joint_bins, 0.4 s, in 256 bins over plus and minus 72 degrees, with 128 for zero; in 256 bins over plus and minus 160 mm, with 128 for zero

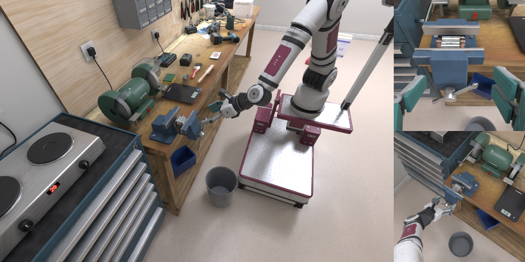R joints 30 25 -3 120 -88 41 -47, 650 -422 840, 0 -79 -62, -100 1 0, 88. Torso joints 387. Camera 1288 -194 1428, -64 -29 -71, -38 92 -3

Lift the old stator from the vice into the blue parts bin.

160 133 148 94 193 127 46 187 128
